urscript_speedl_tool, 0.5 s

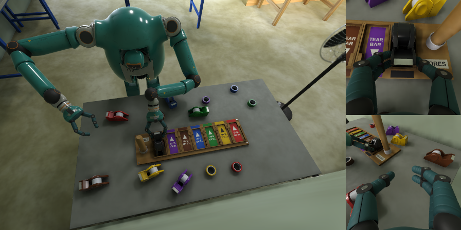R -396 743 338, 70 50 -51, -59 1 -81, 37, tips 0 -28 146, 12 26 146, -12 27 147. L -66 834 349, 12 74 -67, -98 0 -17, 44, tips 0 30 145, 12 -31 146, -12 -30 146. Base. Camera 879, 2 87 50, 100 -3 0

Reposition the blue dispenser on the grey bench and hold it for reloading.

speedl(in_tool([0.000, 0.000, 0.000, 0.00, 0.00, 0.00]), a=5) # right
rq_move(180) # right
set_thumb([0.000, 0.000, 0.000]) # right
set_index([0.000, 0.000, 0.000]) # right
set_middle([0.000, 0.000, 0.000]) # right
speedl(in_tool([-0.001, -0.001, -0.071, -0.03, 0.02, 0.02]), a=5) # left
rq_move(167) # left
set_thumb([0.000, 0.000, 0.000]) # left
set_index([0.000, 0.000, 0.000]) # left
set_middle([0.000, -0.002, 0.000]) # left
set_base([0.000, 0.000, 0.000])
